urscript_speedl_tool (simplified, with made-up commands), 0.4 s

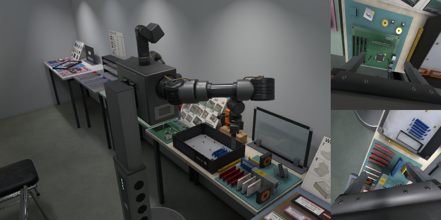R 322 813 1307, -1 100 0, 26 0 97, 110. L 7 899 1845, 0 100 1, 55 0 -83, 110. Base. Camera 1054, -3 42 91, 100 7 0

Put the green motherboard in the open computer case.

right: speedl(in_tool([-0.031, -0.023, 0.019, 0.00, 0.00, 0.16]), a=5)
right: rq_move(0)
left: speedl(in_tool([-0.132, -0.037, 0.095, 0.00, 0.00, 0.00]), a=5)
left: rq_move(0)
set_base([0.000, 0.000, 0.000])
